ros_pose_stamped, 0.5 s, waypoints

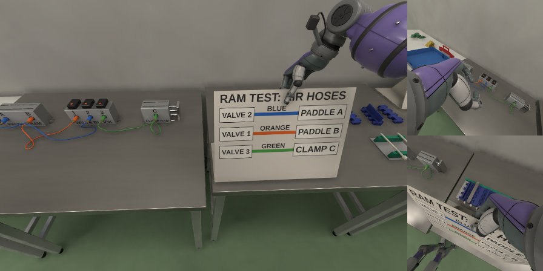R 450 -409 258, -45 48 -75, 80 -15 -58, 0, tips 16 39 123, 21 51 124, 6 51 124, -12 50 121. L 473 313 424, 40 -58 -71, -82 -57 0, 14, tips 17 -27 106, 17 -68 108, 7 -44 75, -10 -40 66. Base. Head -20 47. Camera 119 -28 576, 64 -23 -73, -34 -94 0
right_pose: {position: {x: 0.4497, y: -0.4087, z: 0.2577}, orientation: {x: -0.758, y: -0.550, z: 0.045, w: 0.348}}
right_gripper: {position: 0.0000}
right_thumb: {thumb_x: 0.0157, thumb_y: 0.0391, thumb_z: 0.1229}
right_index: {index_x: 0.0215, index_y: 0.0511, index_z: 0.1243}
right_middle: {middle_x: 0.0059, middle_y: 0.0508, middle_z: 0.1236}
right_ring: {ring_x: -0.0118, ring_y: 0.0496, ring_z: 0.1214}
left_pose: {position: {x: 0.4734, y: 0.3127, z: 0.4236}, orientation: {x: 0.819, y: -0.426, z: 0.340, w: 0.179}}
left_gripper: {position: 0.0144}
left_thumb: {thumb_x: 0.0175, thumb_y: -0.0265, thumb_z: 0.1061}
left_index: {index_x: 0.0170, index_y: -0.0682, index_z: 0.1080}
left_middle: {middle_x: 0.0066, middle_y: -0.0437, middle_z: 0.0748}
left_ring: {ring_x: -0.0099, ring_y: -0.0403, ring_z: 0.0658}
base: {forward: 0.0000, left: 0.0000, turn_left: 0.000}
head: {pan: -0.350, tilt: 0.820}

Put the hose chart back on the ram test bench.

right_pose: {position: {x: 0.4497, y: -0.4085, z: 0.2917}, orientation: {x: -0.758, y: -0.549, z: 0.045, w: 0.349}}
right_thumb: {thumb_x: 0.0209, thumb_y: 0.0761, thumb_z: 0.1006}
right_index: {index_x: 0.0188, index_y: 0.0276, index_z: 0.1106}
right_middle: {middle_x: 0.0050, middle_y: 0.0418, middle_z: 0.1178}
right_ring: {ring_x: -0.0115, ring_y: 0.0430, ring_z: 0.1180}
left_pose: {position: {x: 0.4732, y: 0.3129, z: 0.4237}, orientation: {x: 0.819, y: -0.426, z: 0.340, w: 0.179}}
left_gripper: {position: 0.0146}
left_thumb: {thumb_x: 0.0170, thumb_y: -0.0259, thumb_z: 0.1066}
left_index: {index_x: 0.0167, index_y: -0.0681, index_z: 0.1079}
left_ring: {ring_x: -0.0102, ring_y: -0.0405, ring_z: 0.0657}
base: {forward: 0.0002, left: 0.0001, turn_left: 0.000}
